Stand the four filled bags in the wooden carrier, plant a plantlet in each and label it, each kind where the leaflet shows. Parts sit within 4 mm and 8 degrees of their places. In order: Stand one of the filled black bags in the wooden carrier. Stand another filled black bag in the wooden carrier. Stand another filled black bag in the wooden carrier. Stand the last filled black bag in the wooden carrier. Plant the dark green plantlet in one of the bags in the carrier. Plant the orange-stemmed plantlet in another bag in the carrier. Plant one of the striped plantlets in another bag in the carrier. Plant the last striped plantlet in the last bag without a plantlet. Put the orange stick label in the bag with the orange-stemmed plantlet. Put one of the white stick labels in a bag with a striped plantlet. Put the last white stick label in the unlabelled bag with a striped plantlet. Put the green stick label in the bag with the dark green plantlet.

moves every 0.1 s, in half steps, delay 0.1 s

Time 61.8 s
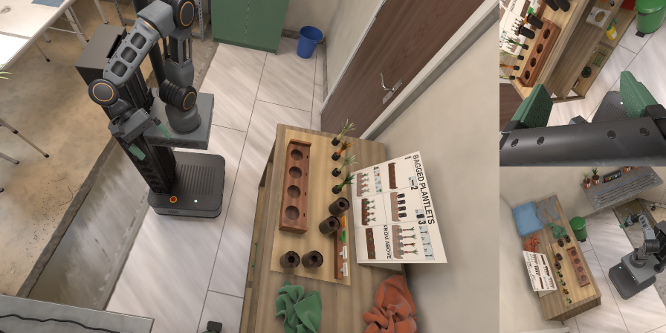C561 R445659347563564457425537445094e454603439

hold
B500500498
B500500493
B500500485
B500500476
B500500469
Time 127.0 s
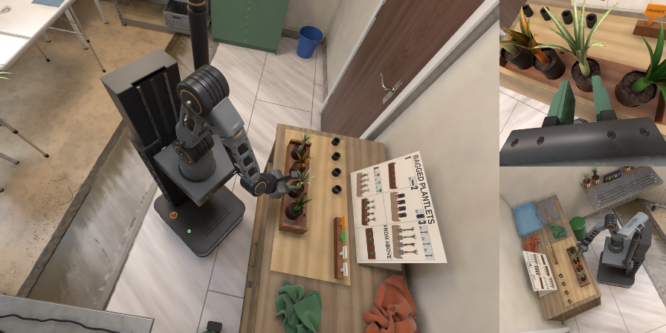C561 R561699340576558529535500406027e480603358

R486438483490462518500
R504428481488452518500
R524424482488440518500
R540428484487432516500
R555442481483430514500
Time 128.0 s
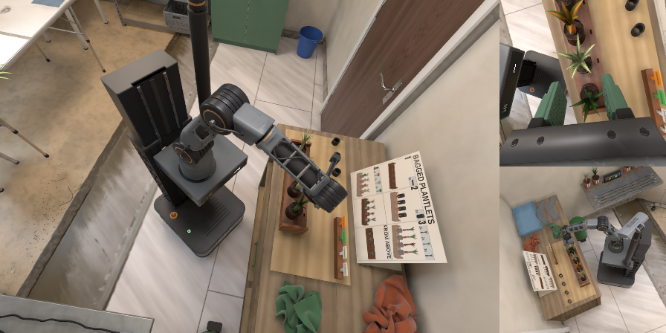C561 R576674329510585552598500481051e501611347

R561534470459440496500
R560538468458440491500
R559540469457442485500
R558542472455446479500
R558544472455446475500
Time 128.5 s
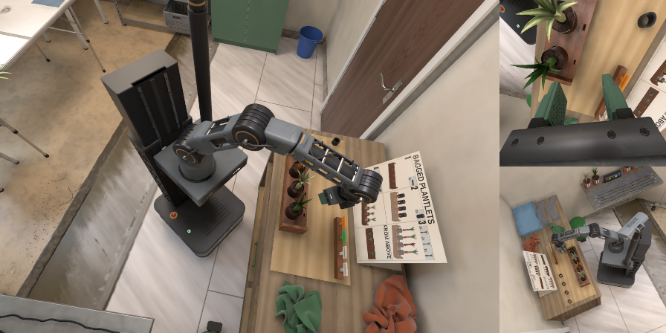C561 R594683319495599512591500542051e519623347

R559546473456446469500
R562548474460446464500
R563550476465446461500
R562558479471446459500
R563562483477446460500
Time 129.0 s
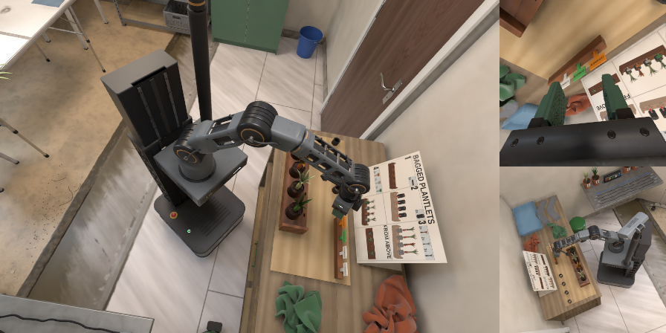C561 R610696312527594480559500581051e521624349

R550562489482452464500
R534560494488460470500
R516548499493472478500
R501534502496482486500
R497518502497490492500
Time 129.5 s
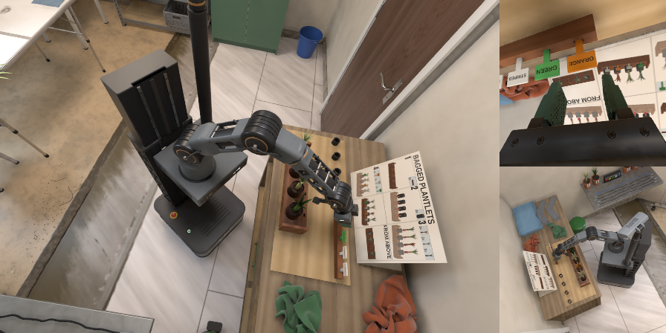C561 R620710310555582485527500596051e524628345

hold
R500500500502500499500
hold
hold
R502514499
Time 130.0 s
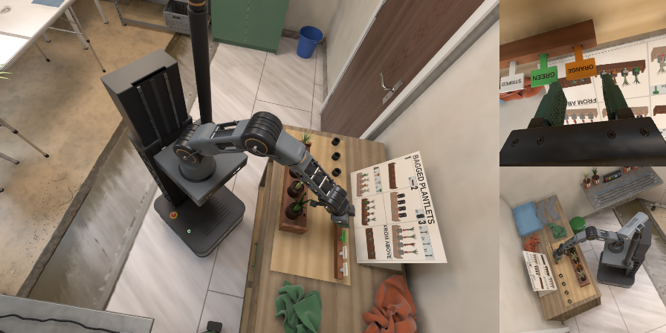C561 R620713311559580487522500597051e524628345

R503528498
R508534497
R509532496
R506530498
R504524499
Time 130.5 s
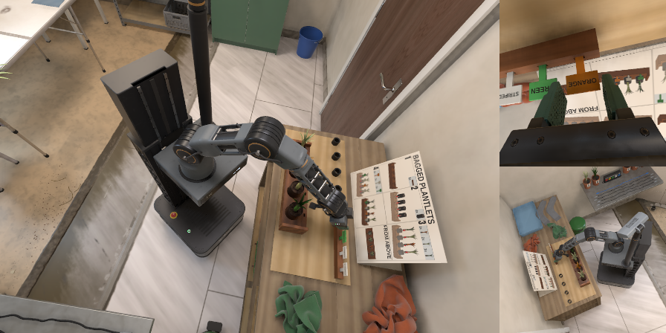C561 R622719310559580487522500597051e527632344

R504512499
hold
R500500500
R498500501500502500485
hold
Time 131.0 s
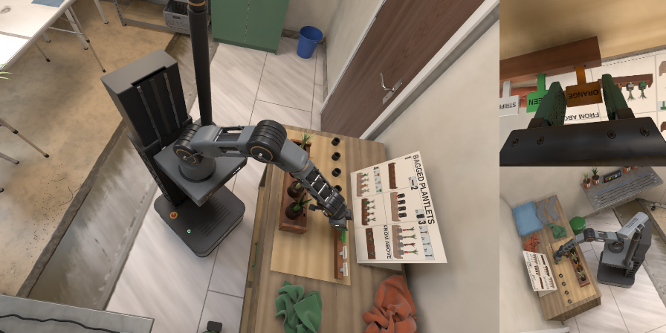C561 R622722310559580487522500597051e529634343

R500500500
hold
hold
hold
hold
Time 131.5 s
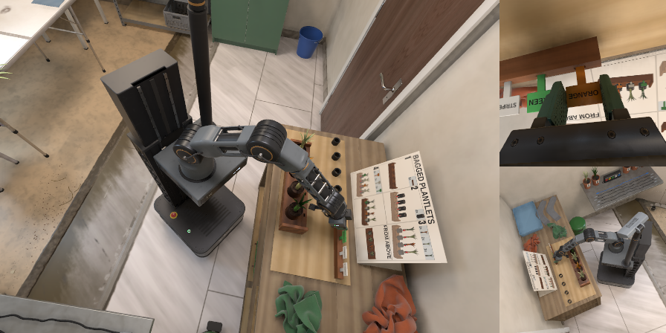C561 R622722310559580486523500597045e529634343

hold
R500480500
R500458500500498500500
R499448503500492500500
R500450507500484500500
R503456519500470500500
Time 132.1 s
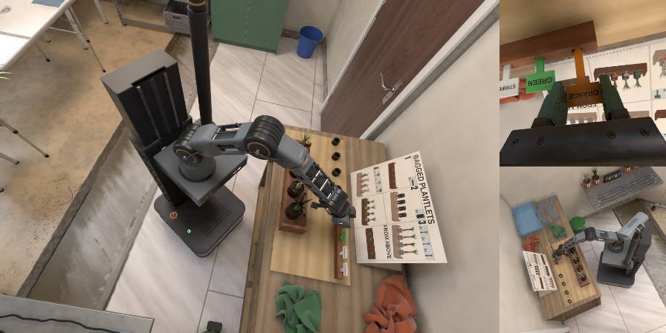C561 R622713311559580490517500598045e525629344

R504460536500456500500
R504464547500442500500
R503466556500432500500
R502468558500426500500
R502472558502424499500
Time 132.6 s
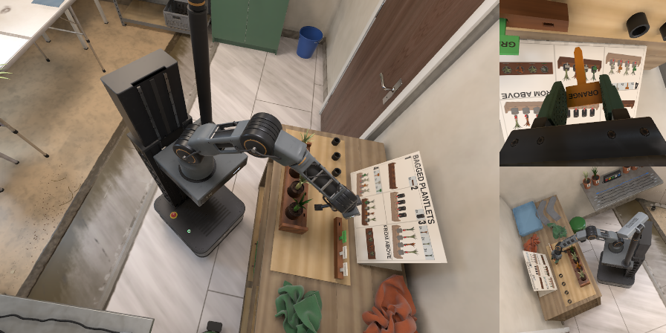C561 R623704322557580518470500595045e524628344

R499478558502424499500
R494480557500426500500
R488484555500426500500
R483488554500426500500
R476492551501426502500
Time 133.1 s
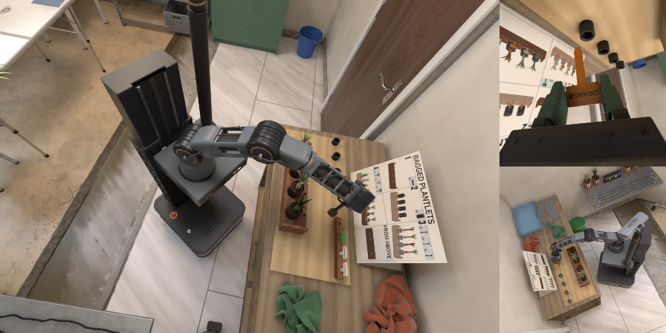C561 R622698337533580550416501554045e529634343

R471494547501424502500
R467500545500424500500
R462504541500426500500
R457506540500426500500
R455510537500426500500
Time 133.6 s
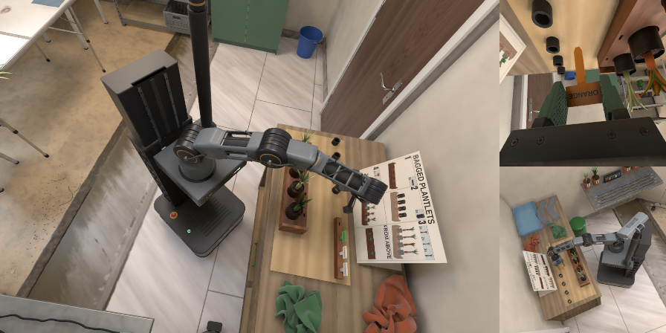C561 R613697349492580559401500486045e536645345

R452512533500426500500
R452516529500426500500
R450516530500426500500
R451520532500426500500
R451524532498428501500
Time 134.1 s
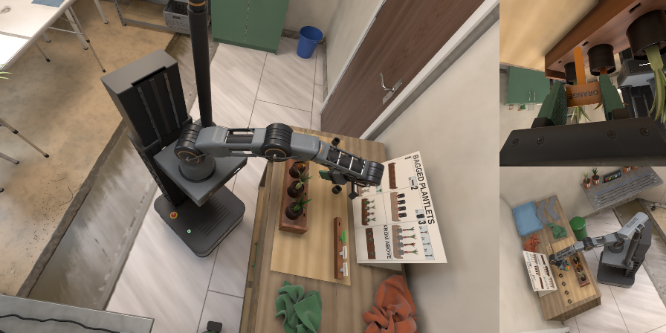C561 R600701358456580541433501426045e540648353

R453528531498432501500
R466528525500446500500
R479524516500462500500
R492516505500480500500
hold
